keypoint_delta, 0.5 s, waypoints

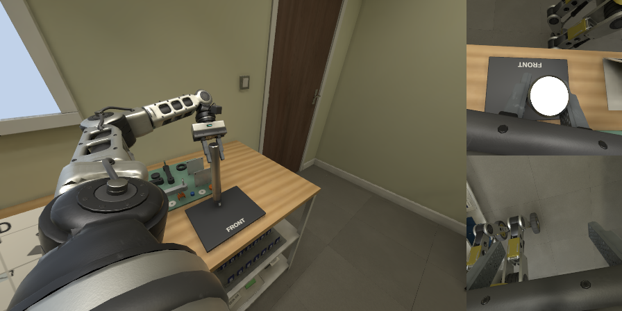R 419 216 -223, 0 100 0, 57 0 -82, 110. L -59 267 448, 25 77 -59, -92 -1 -40, 34. Base. Head 55 30. Camera 1294, 0 50 87, 100 0 0

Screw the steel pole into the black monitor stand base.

R500500500499500500499501500 L506514500531500514469500486 B501500500
